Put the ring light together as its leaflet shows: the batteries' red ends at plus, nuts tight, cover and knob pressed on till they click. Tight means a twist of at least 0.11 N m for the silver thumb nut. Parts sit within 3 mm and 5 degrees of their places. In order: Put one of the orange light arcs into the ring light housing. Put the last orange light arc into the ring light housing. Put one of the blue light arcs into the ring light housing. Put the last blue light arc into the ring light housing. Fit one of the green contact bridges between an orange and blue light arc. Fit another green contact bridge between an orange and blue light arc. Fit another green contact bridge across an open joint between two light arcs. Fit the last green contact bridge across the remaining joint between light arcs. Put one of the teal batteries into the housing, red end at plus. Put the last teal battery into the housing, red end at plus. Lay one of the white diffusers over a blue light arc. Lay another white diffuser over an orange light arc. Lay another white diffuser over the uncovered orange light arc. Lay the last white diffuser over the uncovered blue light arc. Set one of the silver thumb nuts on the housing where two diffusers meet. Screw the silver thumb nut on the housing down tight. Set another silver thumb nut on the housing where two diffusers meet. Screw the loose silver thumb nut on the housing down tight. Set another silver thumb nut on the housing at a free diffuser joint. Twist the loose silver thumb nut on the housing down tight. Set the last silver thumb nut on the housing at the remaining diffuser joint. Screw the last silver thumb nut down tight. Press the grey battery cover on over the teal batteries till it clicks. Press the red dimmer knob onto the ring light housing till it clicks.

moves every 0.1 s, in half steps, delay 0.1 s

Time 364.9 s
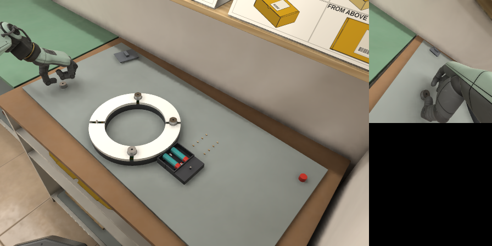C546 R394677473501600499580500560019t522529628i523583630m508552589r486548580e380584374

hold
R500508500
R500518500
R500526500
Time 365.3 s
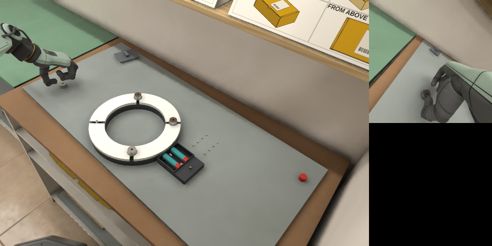C546 R394679473500600499580500560019t522529628i523583630m508552589r486548580e380584375

R501528502
R501522502501500502500
R500512500
hold
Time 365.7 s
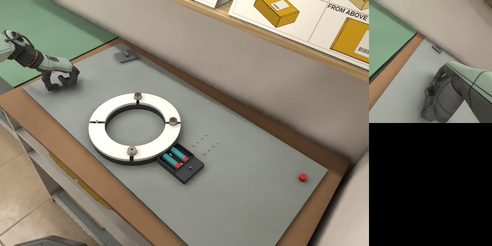C546 R394684473500600500580500560019t522529628i523583630m508552589r486548580e380582378

hold
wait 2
Rt500503500i500497500
Rt500505500i500495500
hold
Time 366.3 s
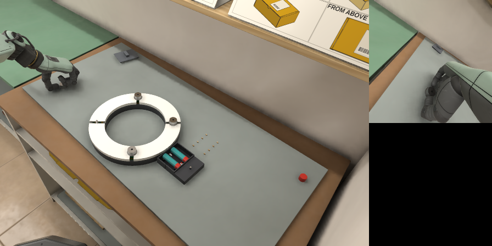C546 R394684473500600500580500560015t522532628i523581630m508552589r486548580e380582378

Ri501495500
Ri501495500
Rt500501500i501495500
Rt500499500i500499500
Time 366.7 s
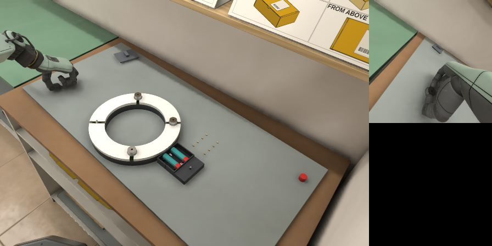C546 R394684473500600500580500560010t522534629i524575631m508552589r486548580e380582378

Rt500502499i500498499m500500498r500501498
Rt501505497i501495497m500500496r501500496
Rt501506498
R500496500t500507498i501492497m500500496r500500496
R500486500m500500496r500500497
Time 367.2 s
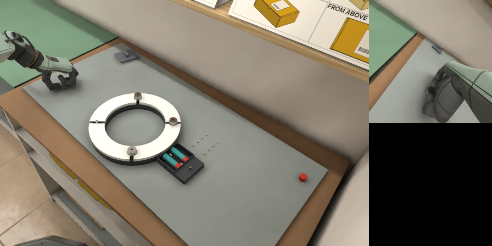C546 R394684473500600500580500560009t523536627i524575630m508552586r487548577e380582378

R502472499502498499500m500500496r500500497
R505454496502494499500m500500496r500501497
R507446489500492500500m500500496r500501497
R516452479498480501500m500500496r500501497
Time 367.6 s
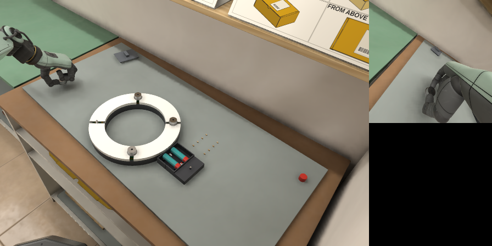C546 R395676473500600501579500562008t523536628i524575631m508552580r487549572e381586369

R525466469498466501500
R531482463500460500500m500501498r500501497
R532494460500458500500
R532500460500458500500
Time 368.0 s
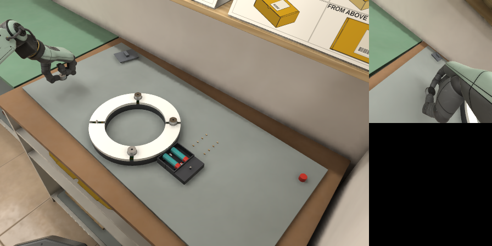C546 R401670466500600500560500580008t523536628i524575631m508553576r487550568e385591354

R531500463500460500500m500501499r499501499
R529500463500462500500
R528500466500464500500
R526502467500466500500
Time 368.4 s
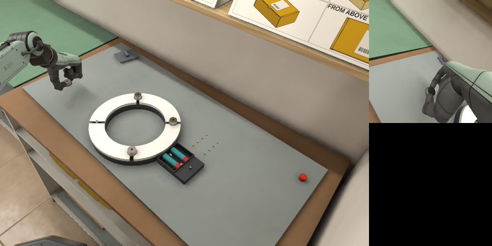C546 R407669457500600500533500594009t523536628i524575631m508554575r486551567e387593344

R527502469500466500500
R528500468500464500500
R528500466500464500500
R528500466500464500500
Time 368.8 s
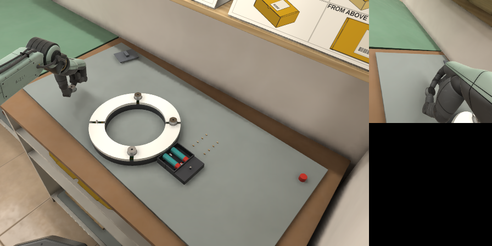C546 R413670450500600500507500600009t523536628i524575631m508554575r486551567e388594340

R530500465500462500500
R531500463498458501500
R534500459498454501500
R537500456500452500500
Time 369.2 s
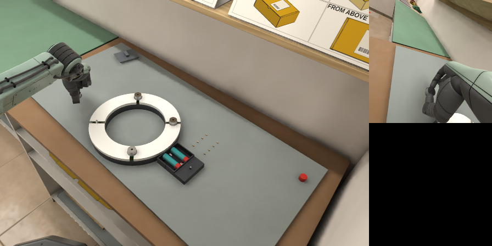C546 R420669442500600500476500597009t523536628i524575631m508554575r486551567e391593341

R538502454500452500500
R536502454497450499500
R536500454496450500500
R538500454496450500500
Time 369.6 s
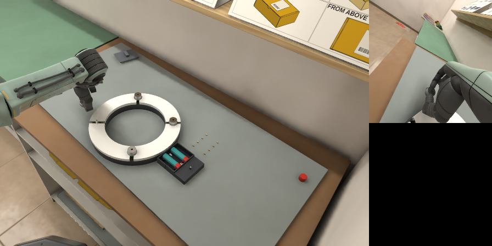C546 R428670432500600502442499581009t523536628i524575631m508554575r486551567e397592346

R537502456498452501500
R534502459498456501500
R528502466496464500500
R520504473496474500500
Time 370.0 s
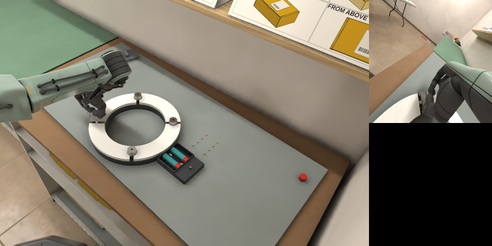C546 R435670422500600502417498556009t523536628i524575631m508554575r486551567e405590351

R511510485496484500500
R504510494
R501508497497498499500
R500506500
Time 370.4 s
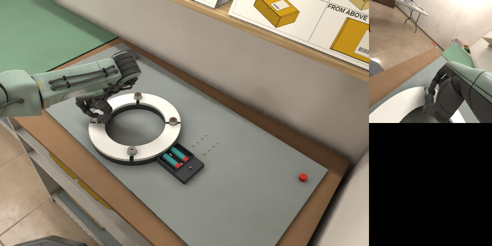C546 R437671419500600500412499548009t523536628i524575631m508554575r486551567e408589353

hold
hold
hold
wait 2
R502500499501500502500
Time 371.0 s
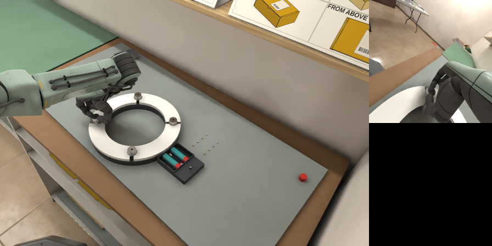C546 R438672419500600500412500548009t523536628i524575631m508554575r486551567e408589353

R502502499501500504500
R502502499502500506500
R502502499502500506500
R500506500
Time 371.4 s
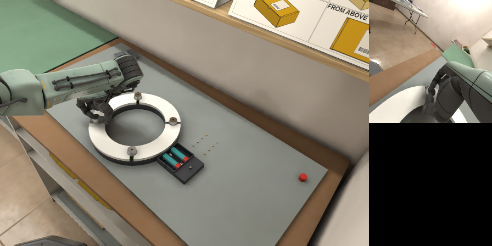C546 R438672419496600501412496548009t523536628i524575631m508554575r486551567e410588354

R499512498
R499510498
R500506500
R500504500
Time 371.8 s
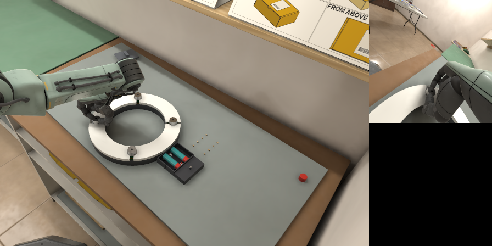C546 R438675419496600501412496548009t522536628i524575631m508554575r486551567e410588354

hold
hold
R502502499500518500500t501508498i502490495
R502502499500538500500i502489495
R501502497502552499500t501508497
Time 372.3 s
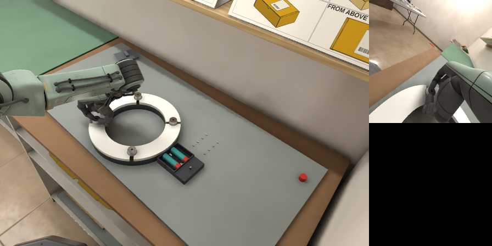C546 R438675419496600502417496556009t522536628i524575630m508554575r486551567e407589351

R501502497502562499500
R501502497500566500500
R501502497500568500500
R501502497502568499500
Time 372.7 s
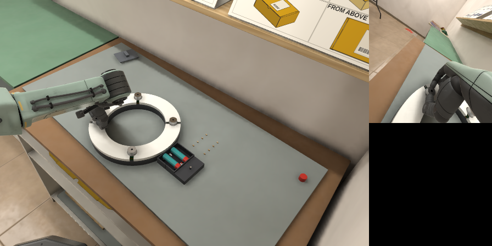C546 R438675419497600503451496587009t523536628i524575630m508554575r486551567e395593339

R500502496502568499500
R500502496502564499500
R499502498501560497500
R499502498499554498500
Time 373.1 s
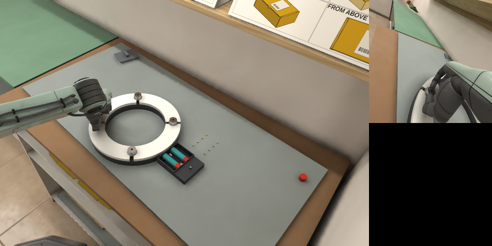C546 R438675419499600504499496600009t523536628i524575630m508554575r486551567e383594329

R499502496500546500500
R499502496500542500500
R499502498500540500500
R499502498501538497500
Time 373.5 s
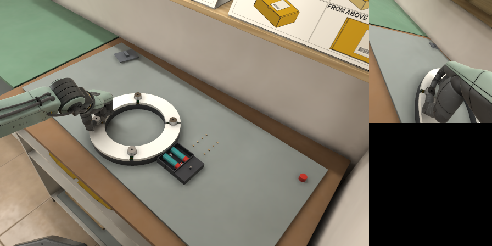C546 R438675419501600504534496594009t523536628i524575630m508554575r486551567e378594323

R499502498501536497500
R499502498500534500500
R497502499500534500500
R497502499500534500500
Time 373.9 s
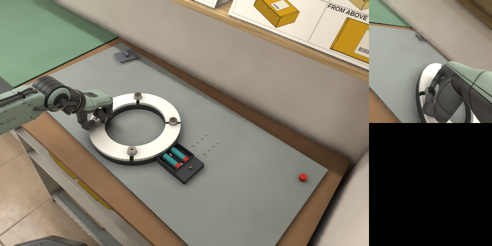C546 R438675418502600504559496581009t523536628i524575630m508554575r486551567e378593320

R497502499500534500500
R497502499500534500500
R497502499500536500500
R497502499498540501500
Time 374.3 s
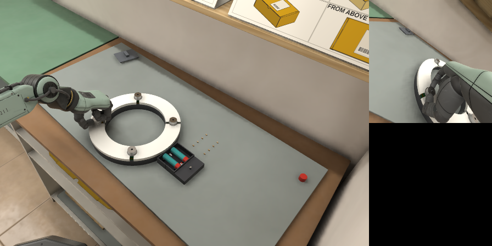C546 R438675418503600504578495562009t523536628i524575631m508554575r486551567e379593320

R497502499498542501500
R497502499500548500500
R497502499500556500500
R498502501498560501500
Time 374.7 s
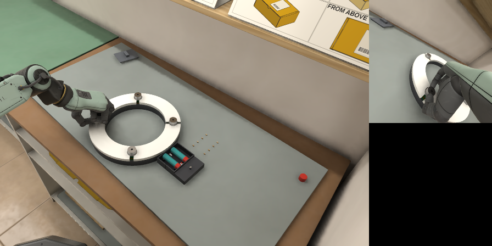C546 R438675418504600503595495531009t523536628i524575630m508554575r486551567e383594326

R498502501498564501500
R498502501498566501500
R498502501498566501500
R498502501499566503500
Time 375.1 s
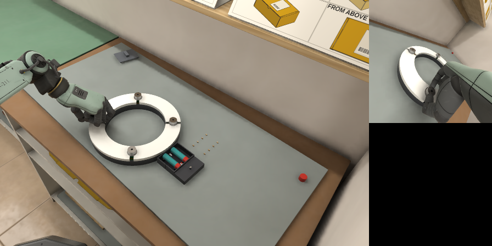C546 R438675418505600500598495482009t523536628i524575631m508554575r486551567e386594340

R498502501499568503500
R499502503499568503500
R499502503499566503500
R499502503499566503500
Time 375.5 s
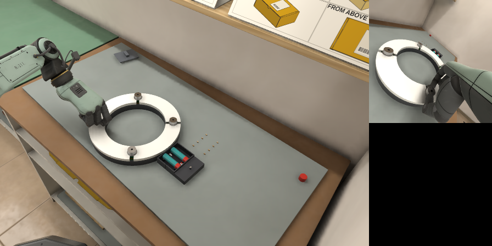C546 R437675418505600499577496436009t523536628i524575631m508554575r486551567e391590358

R499502503499568503500
R501502502499568503500
R501502502499568503500
R501502502500566504500
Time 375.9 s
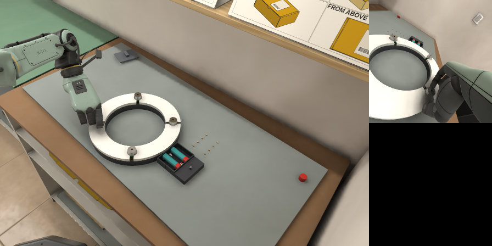C546 R437675418503600496535495406009t523536628i524575630m508554575r486551567e398583374

R501502502501566504500
R501502502501560502500
R501502502501542502500
R503502501501526504500
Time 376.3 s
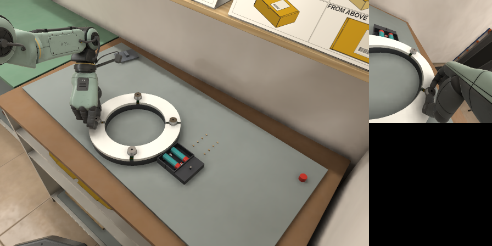C546 R437675418501600495490496401009t523536628i524575631m508554575r486551567e407576384

hold
hold
R500500500500500500500
hold
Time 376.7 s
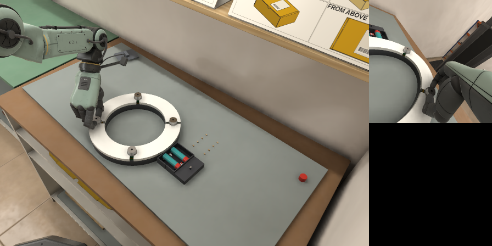C546 R437675418501600495482496402009t522536628i524575631m508554575r486551567e408575385

hold
hold
R502500499501498502500t500507498
R502502499t500503499i501495498
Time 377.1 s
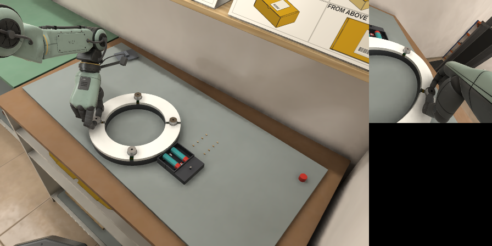C546 R437675418500600495483496402009t523536628i524575631m508554575r486551567e408575385

R502502499501496502500t500499500i500501500
R500502500501494502500
R500502500501480502500t500499500i500501500
R499502498503462501500t500499500
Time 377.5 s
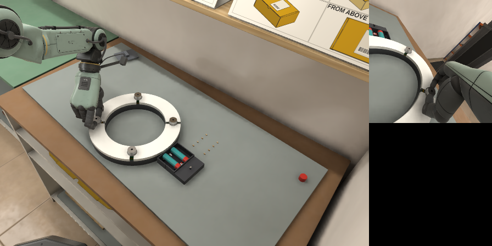C546 R437675418500600496490496401011t523535628i523576631m508554575r486551567e406576384

R499500498504448499500t500497500i500502500
R499500496504438499500t500496500i499503500
R499500496503432501500m500500501r500500501
R501500497503432501500t500500501i500503500m500499506r500498506
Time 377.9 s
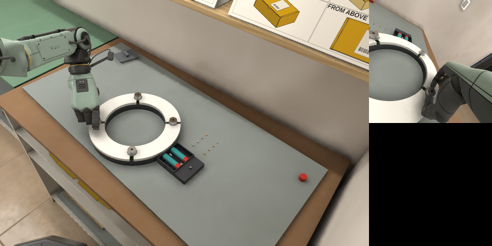C546 R437675418500600498535498406016t523531628i523579631m508554575r486551567e397585371

R502500499502432499500m500499507r501497508
R502502499504432499500t500501500m500500507r501498508
R502500499504432500500m500500507r500499506
R501500497503432501500m500499506r500500504
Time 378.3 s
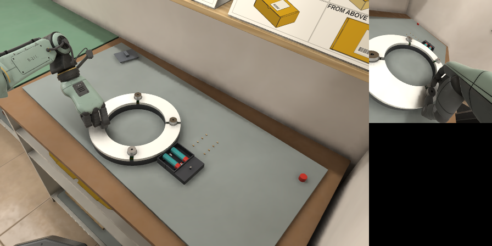C546 R437675418500600500577500436016t522532629i523581631m508553585r487548577e390591355

R502500499502432499500m500499504
R502500499502432499500m500500502r500500501
R502500499502432499500
R503500501502432499500
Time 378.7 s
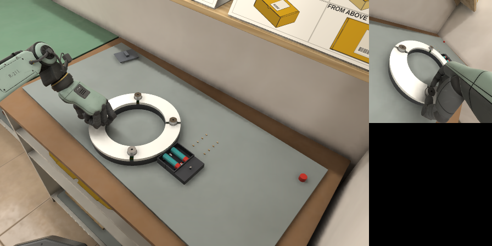C546 R438675418499600499599501483015t523532628i523581631m508553589r486548579e386594339

R501500502502432499500
R501500502502434499500
R503500501504440499500
R503500501504444499500
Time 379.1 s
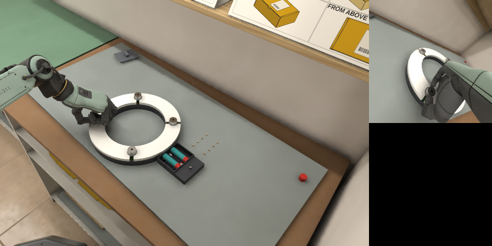C546 R438675418500600499595501532015t523532628i523581631m508553589r486548579e383594327

R500500500502450499500
R501498502502456499500
R501500502502458499500
R501500502502460499500r500500501
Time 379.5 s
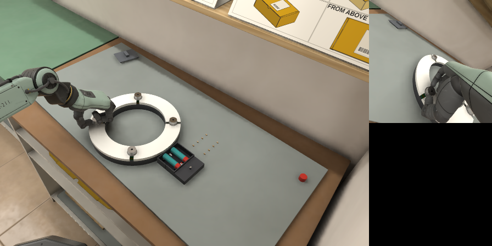C546 R438675418500600499577500564015t523532628i523581631m508553589r486548579e380594322

R500500500501462502500
R500500500501462502500
R503500501502462499500
R503500501500462500500
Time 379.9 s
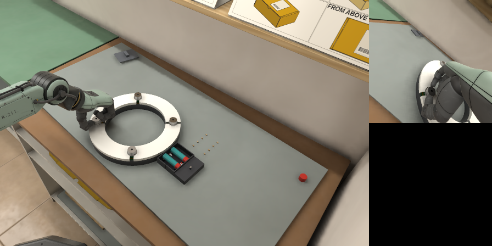C546 R438675418500600500555500584015t523532628i523581631m508553589r486548580e379594323

R501500502500460500500
R501500502500460500500
R500498500500460500500
R500498500500456500500
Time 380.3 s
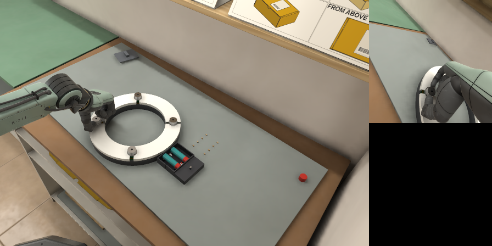C546 R438675419500600500527500596015t523532628i523581631m508553589r486548580e380594326

R499500503500452500500
R501500504501446502500
R501502502499440503500
R501500502498436501500
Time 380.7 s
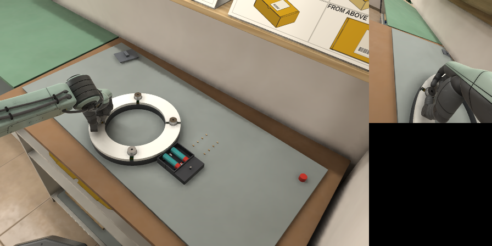C546 R438675419500600500486500599015t523532628i523581631m508553589r486548580e387594333

R498500501500434500500
R498500501498434501500
R498500501498434501500
R498500501498432501500
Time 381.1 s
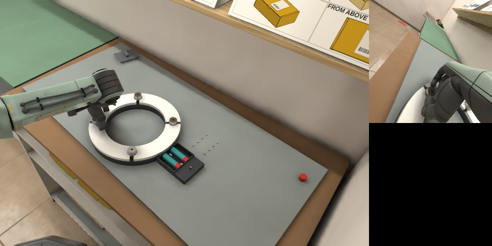C546 R438675420501600501439500579015t523532628i523581631m508553589r486548580e399592343

R498500501498432501500
R498500501496434501500
R498500501496432501500
R499500498498432501500
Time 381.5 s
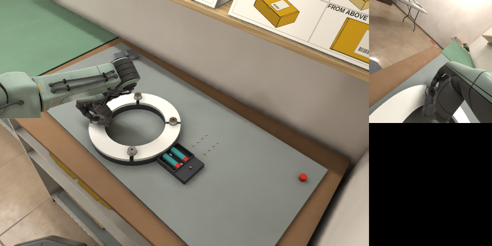C546 R437675420500600501408500538015t523532628i523581631m508553589r486548580e410587356

R497500499497432499500
R497500499497432499500
R497498499497434499500
R497498499497434499500
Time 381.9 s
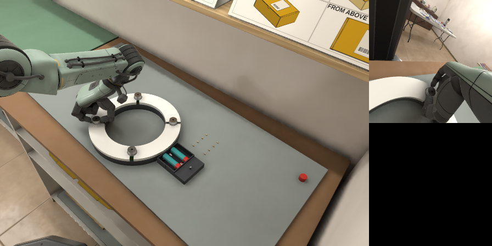C546 R437675419500600501401500487015t523532628i523581631m508553589r486548580e417581368

R499500498497432499500
R499500498497440499500
R499500498497458499500
R500500500497476499500
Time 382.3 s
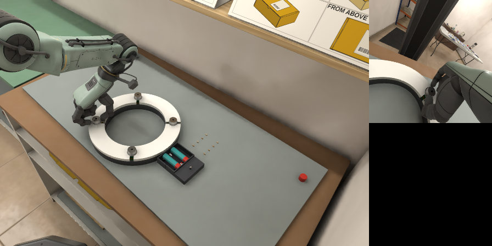C546 R437675419500600501415500447015t523532628i523581631m508553589r486548580e417576378

hold
R500498500500498500500
hold
hold
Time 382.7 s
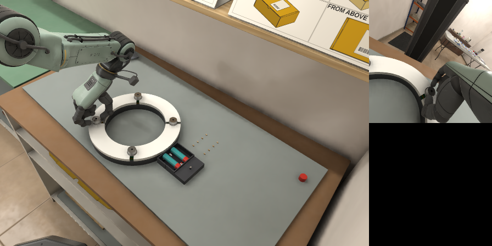C546 R437675419500600500418500443015t523532628i523581631m508553589r486548580e417575379

R500500500499502498500t500503500i500496499
R502500499499504498500t499505500i500494499
R500500500500504500500t500504500
R500500500t500498500i501495500
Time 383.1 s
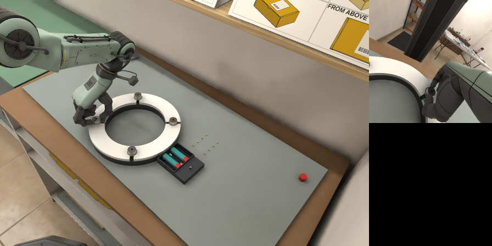C546 R437675419500600500417500445010t522535629i523576630m508553589r486548580e417576379

R499500498500504500500t500499500i500499500
R500500500500508500500t501504498i501496498m500500498r500501497
R501500502500520500500t501509497i501494497m500500496r500500496
R501500502500536500500t501505498i501497498
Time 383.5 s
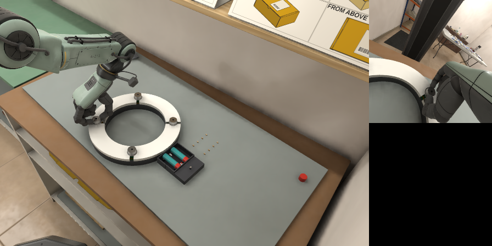C546 R437675419500600500412500452009t522535628i524575630m508553587r486549577e418576377

R502500499500552500500i500496499m500500496r500500497
R502500499500562500500t500504499m500500496r500500497
R502500499502566499500t500505498i500495498m500500496r500500497
R502500499502568499500t500506498i501494498m500500496r500501497
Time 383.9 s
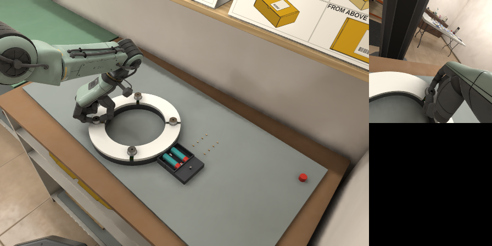C546 R437675419500600500400500495009t522536628i524575630m508553582r486548574e416581367

R502500499503568501500t501507497i502492497m500500496r500501497
R502502499503568501500t501508497m500500497r500501497
R502502499500568500500t501509497i501491496m500501497r500501497
R502502499500568500500t501509496i501490495r500501497
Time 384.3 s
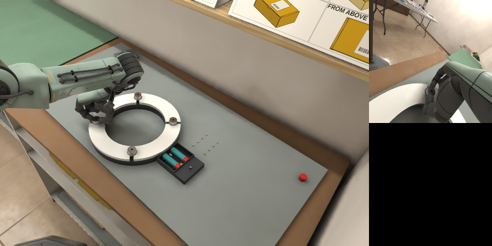C546 R438675420500600500411500546009t522536628i524575630m508553577r486550570e409588355

R502502499502568499500r500501498
R502500499501568497500r500501499
R502500499499568498500
R502500499502568499500
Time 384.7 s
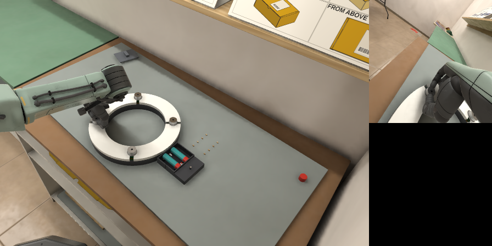C546 R438675419499600499446500584009t522536628i524575630m508554576r486551568e398592342

R501500497501566497500
R501500497499566498500
R501500497499564498500
R499500498501560497500
